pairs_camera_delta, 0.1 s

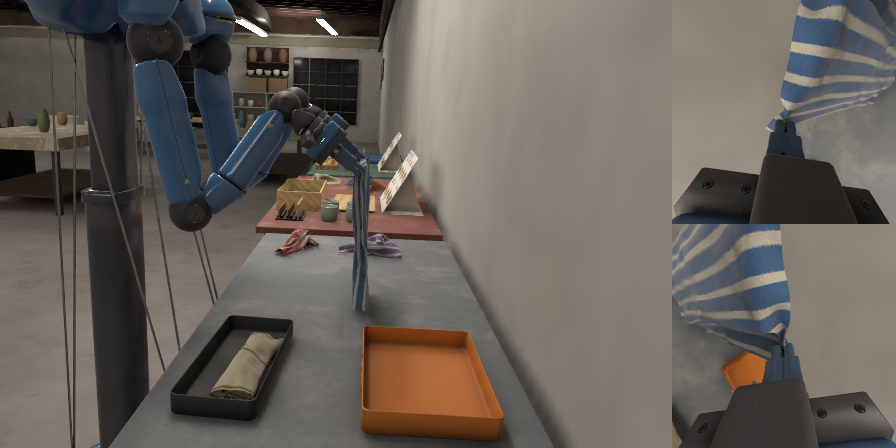R 53 -128 1361, 77 64 10, 64 -74 -20, 3. L 62 -178 1534, 76 64 10, -64 74 21, 2. Base. Camera 1342, 4 -97 -22

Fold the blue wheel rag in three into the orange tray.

R: position x=+4 y=-2 z=-8 rotation rx=+0.1 ry=+0.2 rz=-0.9 grip=+3 | L: position x=+3 y=-2 z=-7 rotation rx=+0.1 ry=+0.2 rz=-0.9 grip=-2 | base forward=+0 left=+0 turn_left=+0.0
